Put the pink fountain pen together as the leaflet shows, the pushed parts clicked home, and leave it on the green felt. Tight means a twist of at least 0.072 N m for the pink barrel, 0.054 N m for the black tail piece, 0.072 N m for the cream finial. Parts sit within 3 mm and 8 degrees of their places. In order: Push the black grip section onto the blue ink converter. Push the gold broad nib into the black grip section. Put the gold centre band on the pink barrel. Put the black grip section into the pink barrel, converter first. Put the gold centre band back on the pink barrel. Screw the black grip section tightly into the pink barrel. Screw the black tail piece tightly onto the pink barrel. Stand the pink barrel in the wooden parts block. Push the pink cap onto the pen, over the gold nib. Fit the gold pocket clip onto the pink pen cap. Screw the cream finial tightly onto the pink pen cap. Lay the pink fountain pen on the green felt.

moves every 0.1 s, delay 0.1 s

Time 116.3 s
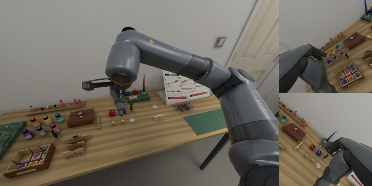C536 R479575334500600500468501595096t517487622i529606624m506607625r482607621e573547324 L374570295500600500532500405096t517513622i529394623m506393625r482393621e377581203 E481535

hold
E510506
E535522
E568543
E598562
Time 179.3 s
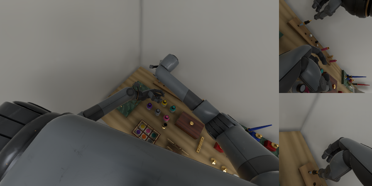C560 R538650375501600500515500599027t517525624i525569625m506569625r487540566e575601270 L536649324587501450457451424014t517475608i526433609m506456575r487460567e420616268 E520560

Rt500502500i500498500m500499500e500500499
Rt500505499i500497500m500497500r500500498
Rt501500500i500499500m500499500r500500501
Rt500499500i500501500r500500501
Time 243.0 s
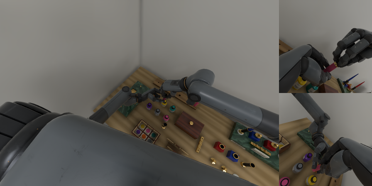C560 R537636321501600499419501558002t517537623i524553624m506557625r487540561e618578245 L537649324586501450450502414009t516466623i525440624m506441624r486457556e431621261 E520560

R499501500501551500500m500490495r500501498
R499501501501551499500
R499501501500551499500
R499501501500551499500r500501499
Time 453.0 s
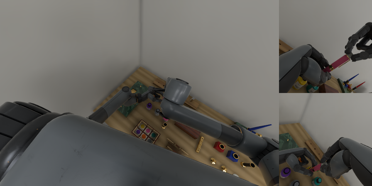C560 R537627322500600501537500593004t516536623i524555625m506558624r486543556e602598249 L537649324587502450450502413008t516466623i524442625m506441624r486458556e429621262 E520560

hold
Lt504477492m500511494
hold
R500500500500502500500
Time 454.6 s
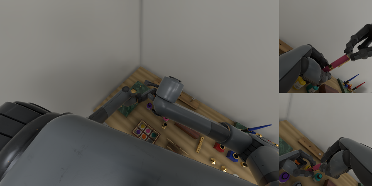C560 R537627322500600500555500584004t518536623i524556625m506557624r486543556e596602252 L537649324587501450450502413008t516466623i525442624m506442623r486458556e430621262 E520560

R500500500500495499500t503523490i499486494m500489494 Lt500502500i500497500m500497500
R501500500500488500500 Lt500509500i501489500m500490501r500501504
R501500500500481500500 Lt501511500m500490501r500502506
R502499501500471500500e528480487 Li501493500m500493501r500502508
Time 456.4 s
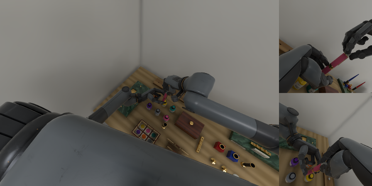C560 R537627323500600500459500591004t517536623i524556625m506557624r486543556e617582243 L537649324587501450450502413028t517476624i526431625m506431624r487460567e429621261 E520560

R499500497501500500500
R499500498502500499500
R500500498
R499500497501500500500
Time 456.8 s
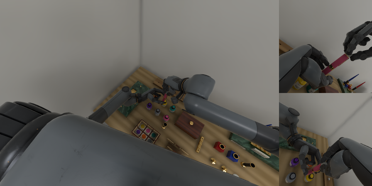C560 R537627322501600502459499591004t517536623i524556625m506557624r486543556e617583242 L537649324587501450450502413028t517476624i526431625m506431624r487460567e429621262 E520560

R499500498501500500500
hold
hold
hold
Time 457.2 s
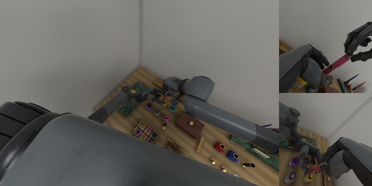C560 R537627321501600503459498591004t517536623i524556625m506557624r486543556e617583241 L537649324587501450450502413028t517476624i526431625m506431624r487460567e429621261 E520560

hold
Rt502523491i499487495m500489495 Lt500495500i500505500m500504500
hold
Lt500495500m500504500
Rt502517494i499491497m500491496 Lt500496500i500505500m500504500
Rt502516495 Lt500496500i500505500m500504500
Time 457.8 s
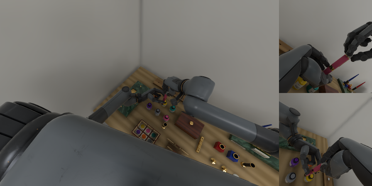C560 R537627321501600503459498591004t516536623i524555625m506558624r486543556e617583241 L537649324587501450450502413020t517471624i525436625m506434624r487460567e429621262 E520560

Lt500496500i500505500m500504500
Rt502516494 Lt500496500i500505500m500505500
Lt500501500i500501500m500504500
Lm500502500
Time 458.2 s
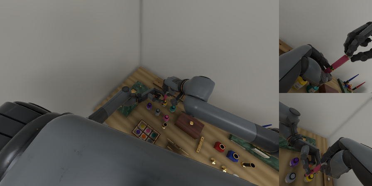C560 R537627321501600503459498591005t516535623i524556625m506558625r486543556e617583241 L537649324587501450450502413013t517468624i525439625m506439624r487460567e429621261 E520560

Lt501487496i499507498m500504498r500500499
Lt503475491i499512496m500508496r500500497
Lt504467486i499516493m500512493
Li499516493m500513493r500500497
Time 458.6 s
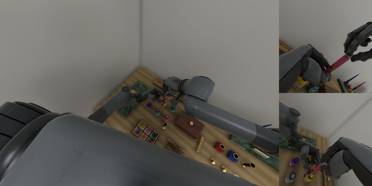C560 R537627321501600503459498591005t516535623i524556625m506558625r486543556e617583241 L537649324587501450450502413010t516467623i525441625m506441624r487460566e429621261 E520560

Lt504470487i499517493r500500497
Lr500500497
Lr500500497
hold
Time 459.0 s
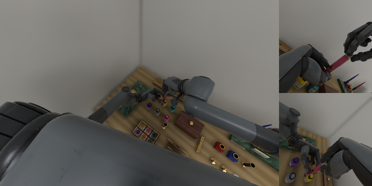C560 R537627321501600503459498591005t515535623i524555625m506558625r486543556e617583241 L537649324587501450450502413009t516466623i525441625m506441624r487460562e429621262 E520560

Lr500500497
R500499499500501500500t504518494i499491496m500490495
R500499500500507500500t504520493i499490496
R500500500500512500500 Lr500499499
R500500500500515500500
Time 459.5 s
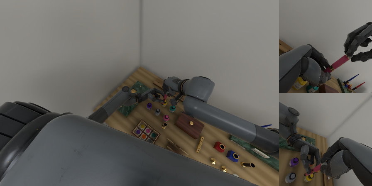C560 R537627321501600503463498593005t516535623i524555625m506558625r486543556e616584241 L537649324587501450450502413009t516466623i525441625m506441624r487460558e429621262 E520560

R500499500500514500500
R500499500500509500500 Lt505471487r500499499
Rt506521492i499490496m500488494
R500500500t506524490i499489495m500486493
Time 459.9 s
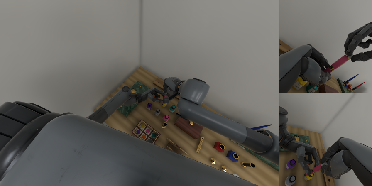C560 R537627321501600503481498598005t514535623i524554624m506558625r486543556e613589241 L537649324587501450450502413009t516466623i525441625m506441624r487459557e429621262 E520560

Rt507527489i499488495m500485492
R500500500500501500500t507528487i499487494m500484491
R499499500500508500500
R499499500500514500500
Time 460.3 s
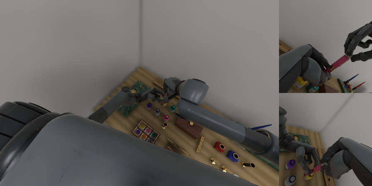C560 R537627321501600503483498599004t515536623i524554624m506558624r486543556e613589242 L537649324587502450450502413009t516466623i525440625m506440624r487458557e429621262 E520560

R499499500501510500500
hold
R501500499500501500500
hold
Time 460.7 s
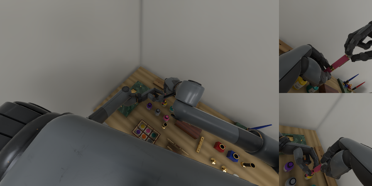C560 R537627321502600503495497600004t515536623i524554624m506558624r486543556e611592243 L537649324587501450450502413009t516466623i525440625m506440624r487458557e430621262 E520560

R500499500500499500500
R500499500500492500500
R500499500500485499500t508528488e511485497
R501499500500482500500
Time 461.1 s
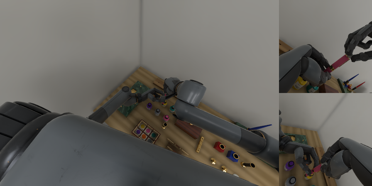C560 R537627321501600503487497599004t515536623i524554624m506558624r486543556e612591242 L537649324587501450450502413009t516466623i525440625m506440624r487458557e430621262 E520560

R501499500500484500500
R500499499500490500500
hold
hold
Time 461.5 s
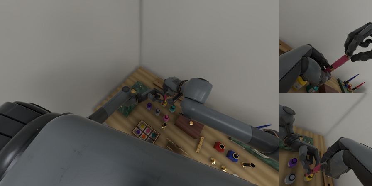C560 R537627321501600504468497595004t517536623i524556625m506558624r486543556e615586241 L537649324587502450450502413009t516466623i525440625m506440624r487458557e429621262 E520560

R500500500
hold
hold
Rt504527488i499485494
hold
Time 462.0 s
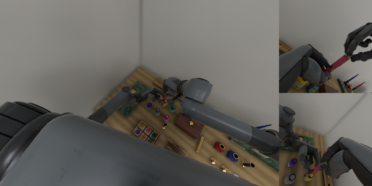C560 R537627321501600504468497595004t517536623i524556625m506558624r486543556e616585241 L537649324587502450450502413009t516466623i525440625m506440624r487458557e430621262 E520560

hold
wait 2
Rt504520492i499488495m500488493
Rt503518493i499489495m500489494
hold
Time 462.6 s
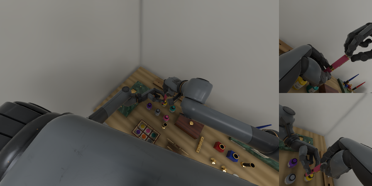C560 R537627321501600504468497595004t517536623i524556625m506558624r486543556e616586241 L537649324587502450450502413009t516466623i525440625m506440624r487458557e430621262 E520560

Ri499490496
R500499500
hold
Lt502485495i499509497m500507497
Lt499500500i500501500m500501500
Lt500501500i500499500m500499500
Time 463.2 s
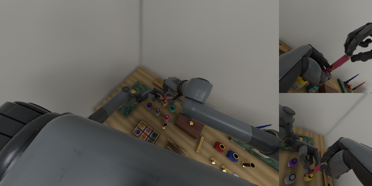C560 R537627321501600503468497595004t517536623i524556625m506558624r486543556e616585241 L537649324587501450450502413010t516466623i525440625m506440624r487458557e430621262 E520560

Lt500501500i500498500m500498500
Lt500501500i500498500m500498500
Lt500502500i500498500m500497500
L500497500t500509500i501491500m500492500r500501504
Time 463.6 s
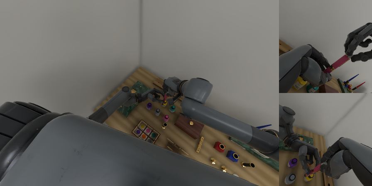C560 R537627321501600503468497595004t517536623i524556625m506558624r486543556e616585241 L537649324587501450450502413014t516468623i525437625m506437625r487458557e430621262 E520560

L500492499i501492499r500501505
L500488499t501506500m500495500r500501505
L500485500r500501506
L500484500
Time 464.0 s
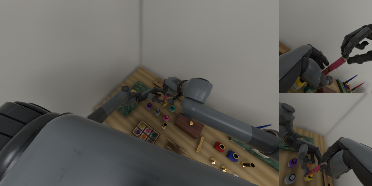C560 R537627321501600503468497595004t517536623i524556625m506557624r486543556e616585241 L537645324587502450450502413030t517476623i526430624m506430625r487459562e428620261 E520560

L500483499r500500504
L500484499i500501500
L500487499
L501492500
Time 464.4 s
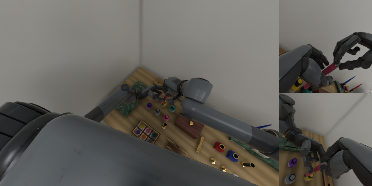C560 R537627321501600503468497595004t517536623i524556625m506557624r486543556e616585241 L537638324587502450450502413030t517476623i526430624m506430625r487460566e425619261 E520560

L500497500
Rt501518494i499489496
hold
hold
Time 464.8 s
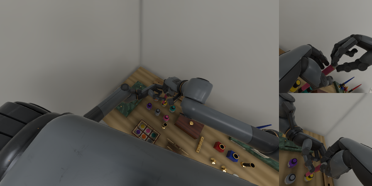C560 R537627321501600503468497595005t517535623i524556625m506557624r486543556e616585241 L537637324587502450450502413030t517476623i526430624m506430625r487460566e424619262 E520560

Rt503519493
hold
hold
hold
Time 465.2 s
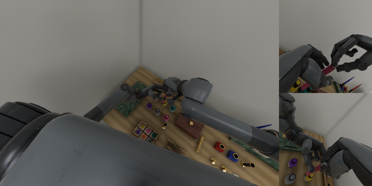C560 R537627321501600503468497595005t516535623i524555625m506557624r486543556e616585241 L537637324587501450450502413030t517476623i526430624m506430625r487460566e424619262 E520560

R498500499499500500500
R497501499
hold
R499500500
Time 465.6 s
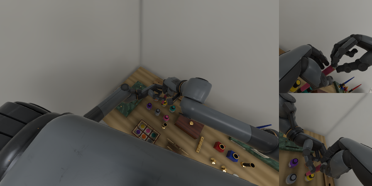C560 R536628321501600503468498595005t516535623i524555625m506557624r486543556e615586241 L537637324587501450450502413030t517476623i526430624m506430625r487460566e424619262 E520560

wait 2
Lt500498500i500502500m500503500
Lt500496500i500504500m500505500
hold
Lt500496500i500504500m500505500
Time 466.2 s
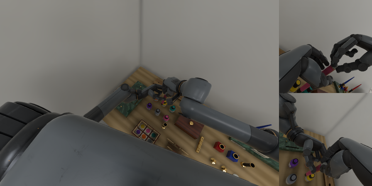C560 R536627321501600503468498595005t516535623i524555625m506557624r486543556e615586241 L537637324587501450450502413026t517475623i525432624m506433625r487460566e424619262 E520560

Lt500497500i500504500m500505500
Lt500497500i500504500m500505500
Lt500497500i500504500m500505500
Lt500497500i500504500m500505500
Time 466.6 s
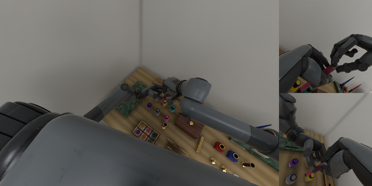C560 R536627321501600503468498595005t516535623i524555625m506557624r486543556e615586241 L537637324587501450450502413017t517471623i525437624m506439625r487460566e424619262 E520560

Lt500496500i500504500m500501500
Lt500501500i500504500
hold
Lt501489497i500505498m500508497r500500499
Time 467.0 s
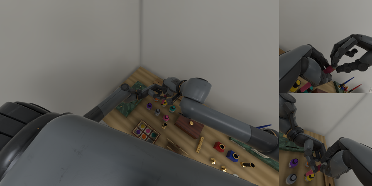C560 R536628321501600503468498595005t516535623i524555625m506557624r486543556e615586241 L537637324587501450450502413013t517470624i525440625m506440625r487460566e424619262 E520560

Lt502476492i499509496m500513495r500500497
Lt503468487i499513494m500516492
Li499513495m500514493r500500497
Lt504471488i499513495m500514493r500500497
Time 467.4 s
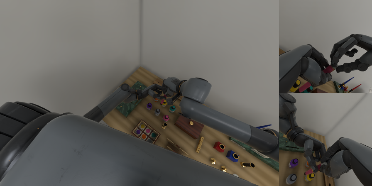C560 R536627321501600503468498595005t516535623i524555625m506557624r486543556e615586241 L537637324587501450450502413009t517468623i525442624m506443624r487459564e424619262 E520560

Li499513495
Lm500514493r500500497
Lr500500497
R500500499500506501500
R500500500500512501500 Lr500499497
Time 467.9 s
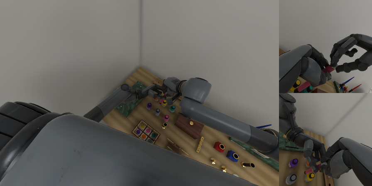C560 R536627321501600503468498595005t517535623i524555625m506557624r486543556e615586241 L537637324587502450450502413008t516467623i524442624m506443624r487459560e424619262 E520560

R500499500500514500500t502521492
R500500500500514499500t502520493m500490495
R500500499500509499500t503523491i499489495m500488494
Rt504524490i499488495m500487493 Li499514494r500499499
